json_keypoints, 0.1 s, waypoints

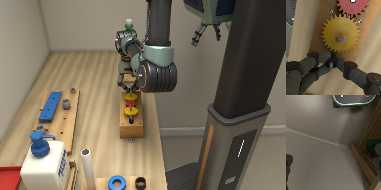R 395 -212 188, 0 0 -100, 0 100 0, 126, tips 0 -75 146, 12 74 147, -12 74 147. L 259 265 96, -1 -3 -100, 11 99 -3, 7, tips 0 12 145, 12 -12 146, -12 -12 146. Base. Camera -624 593 751, 74 -33 -59, -40 -92 1
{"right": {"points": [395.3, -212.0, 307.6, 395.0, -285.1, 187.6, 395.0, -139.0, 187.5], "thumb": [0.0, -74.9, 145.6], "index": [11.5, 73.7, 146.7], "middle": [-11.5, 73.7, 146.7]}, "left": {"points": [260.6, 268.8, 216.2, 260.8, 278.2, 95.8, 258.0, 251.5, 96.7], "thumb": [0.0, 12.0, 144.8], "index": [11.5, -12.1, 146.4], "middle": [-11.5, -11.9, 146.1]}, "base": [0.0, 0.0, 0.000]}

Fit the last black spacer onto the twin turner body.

{"right": {"points": [394.6, -211.6, 307.9, 394.3, -284.7, 188.0, 394.3, -138.6, 187.9], "index": [11.5, 73.6, 146.8], "middle": [-11.5, 73.6, 146.8]}, "left": {"points": [261.4, 269.0, 209.5, 260.5, 274.7, 89.2, 258.4, 254.9, 89.9], "thumb": [0.0, 3.5, 142.0], "index": [11.5, -4.3, 143.5], "middle": [-11.5, -5.2, 144.1]}, "base": [-0.6, -0.1, 0.000]}
